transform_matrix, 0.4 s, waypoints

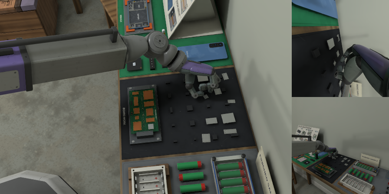R 838 -25 17, 4 -62 -78, 100 -1 5, 1, tips 17 33 104, 18 62 105, 7 36 86, -8 31 78, -18 32 70. Base. Camera 553 -608 908, 10 58 -81, 95 -30 -10
matrix: 0.036 0.999 0.037 0.838 0.785 -0.006 -0.619 -0.025 -0.618 0.051 -0.784 0.017; gripper: 0.001; thumb: 0.017 0.033 0.104; index: 0.018 0.062 0.105; middle: 0.007 0.036 0.086; ring: -0.008 0.031 0.078; little: -0.018 0.032 0.070
base: 0.000 0.000 0.000

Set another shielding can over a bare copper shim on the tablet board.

matrix: 0.036 0.999 0.036 0.837 0.785 -0.006 -0.619 -0.025 -0.618 0.051 -0.785 -0.001; index: 0.018 0.063 0.105; ring: -0.009 0.031 0.078
base: 0.000 0.000 0.001
